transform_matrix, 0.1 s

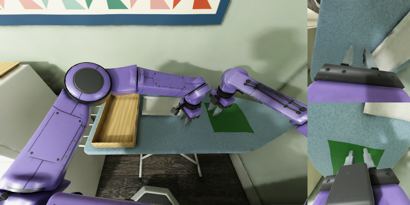R 533 -270 921, 0 0 -100, 90 44 0, 30. L 457 -115 920, 0 0 -100, 90 44 0, 30. Base. Camera 128 7 1403, 66 7 -74, 10 -99 0
right matrix: -0.437 0.900 -0.003 0.533 0.900 0.437 -0.004 -0.270 -0.002 -0.004 -1.000 0.921; gripper: 0.030
left matrix: -0.441 0.898 0.001 0.457 0.898 0.441 -0.002 -0.115 -0.002 0.000 -1.000 0.920; gripper: 0.030
base: 0.000 0.000 0.000

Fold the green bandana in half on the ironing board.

right matrix: -0.436 0.900 -0.003 0.533 0.900 0.436 -0.004 -0.270 -0.002 -0.005 -1.000 0.921
base: 0.004 0.000 -0.028
